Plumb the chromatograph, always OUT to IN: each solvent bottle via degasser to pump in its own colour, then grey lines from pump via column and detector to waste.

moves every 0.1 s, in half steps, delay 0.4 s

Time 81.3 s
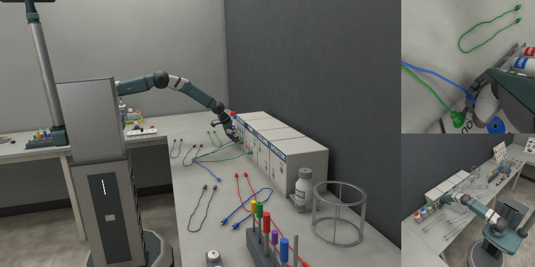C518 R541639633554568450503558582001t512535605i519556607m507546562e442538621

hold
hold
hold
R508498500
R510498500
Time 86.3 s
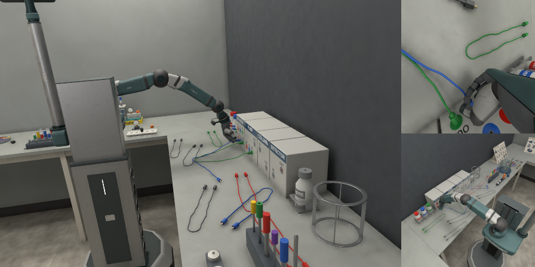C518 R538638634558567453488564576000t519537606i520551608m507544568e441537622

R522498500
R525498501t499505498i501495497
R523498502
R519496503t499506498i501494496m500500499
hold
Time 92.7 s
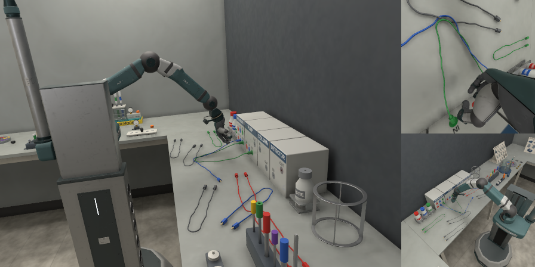C518 R528624594560567456485564576012t517528606i517566607m507543574e438513579

R481506443514532489500
R481508441514532489500
R481508443516532487500
R479508443516532487500
R479510441516530487500
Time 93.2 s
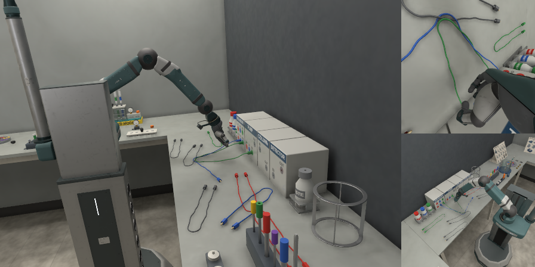C518 R524626582554567449509555583014t517527606i517568607m507543574e437508573

R481512441516530487500
R481512441516530489500
R481514441516530489500
R481516443516530487500
R479518441516530487500
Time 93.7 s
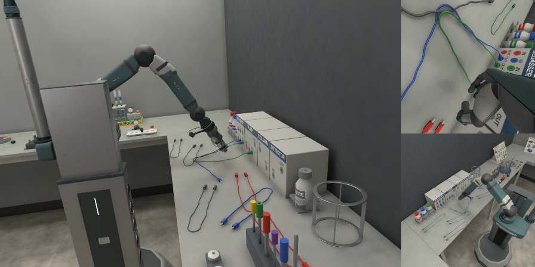C518 R518628567547569445538541583014t517527606i517568607m507543574e436506566

R481518441517530484500
R481518441517530484500
R479518441515530485500
R479518443515528485500
R482516446515526485500
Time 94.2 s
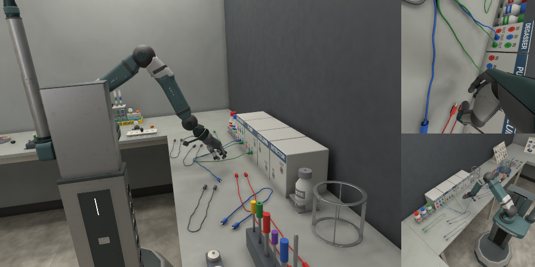C518 R513633552539573443563523574014t517527606i517568607m507543574e437507559

R486514456512520490500
R490510467509514492500
R495504483
R497502494502502498500
R498500498500500500500
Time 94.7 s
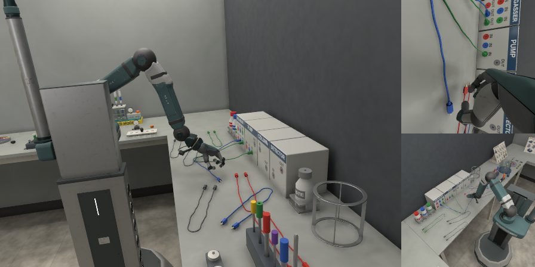C518 R508637538535576445582504557014t517527606i517568607m507543574e439511551

hold
R502502498
R507516493500502500500
R510530486
R510534486500502500500
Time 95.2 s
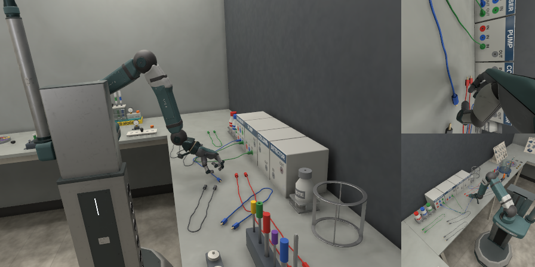C518 R506638535534576445585500553014t517527606i517568607m507543574e439511550

R506530491500502500500
R503526495
R502524498
R500516500
R500506500
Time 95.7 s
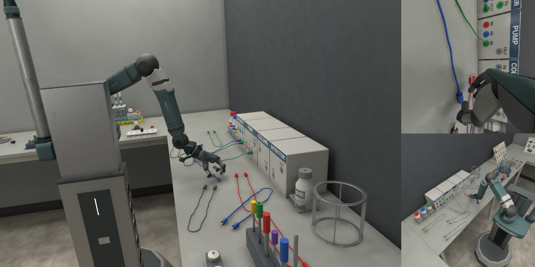C518 R508644532533577445586500552014t517527606i517568607m507543574e442517548

hold
Rt500505500i500495500
hold
hold
Ri500495500
